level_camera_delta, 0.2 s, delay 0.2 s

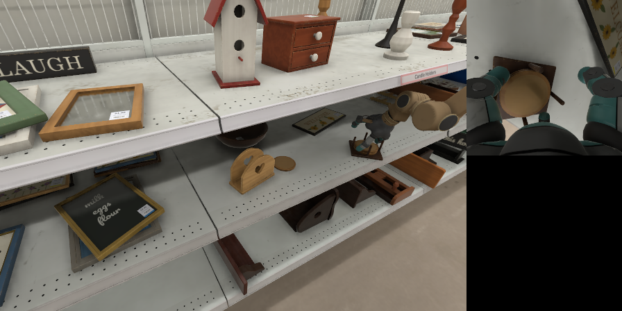R 542 504 826, -23 87 43, 55 -25 80, 109, tips 0 -66 120, 56 32 120, -56 32 120. Camera 1169, 0 58 81, 100 0 0

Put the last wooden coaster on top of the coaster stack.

R487483489506492503508t500496500i505503500m495503500
